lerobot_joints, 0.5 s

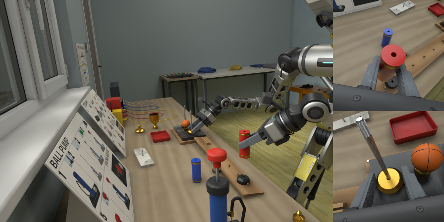R joints -18 33 22 113 -150 50 10, 441 -461 52, 79 -16 -58, -21 -98 -1, 44. L joints 39 26 -35 104 -121 65 -13, 526 32 169, 45 -69 -58, -84 -54 0, 29. Torso joints 338. Base. Camera 994 579 463, -37 -90 -25, -91 40 -8
{"right_j1.pos": -17.6, "right_j2.pos": 33.3, "right_j3.pos": 22.0, "right_j4.pos": 112.7, "right_j5.pos": -149.6, "right_j6.pos": 49.5, "right_j7.pos": 9.5, "right_grip.pos": 40, "left_j1.pos": 39.4, "left_j2.pos": 26.0, "left_j3.pos": -34.8, "left_j4.pos": 103.7, "left_j5.pos": -120.9, "left_j6.pos": 65.3, "left_j7.pos": -13.1, "left_grip.pos": 26, "t1.pos": 338.4, "forward.pos": 0.0, "left.pos": 0.0, "turn_left.pos": 0.0}

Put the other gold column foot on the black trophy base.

{"right_j1.pos": -19.8, "right_j2.pos": 33.0, "right_j3.pos": 23.5, "right_j4.pos": 115.0, "right_j5.pos": -149.2, "right_j6.pos": 50.0, "right_j7.pos": 9.7, "right_grip.pos": 54, "left_j1.pos": 39.3, "left_j2.pos": 26.1, "left_j3.pos": -34.7, "left_j4.pos": 103.9, "left_j5.pos": -120.9, "left_j6.pos": 65.3, "left_j7.pos": -13.1, "left_grip.pos": 17, "t1.pos": 338.4, "forward.pos": 0.0, "left.pos": 0.0, "turn_left.pos": 0.0}
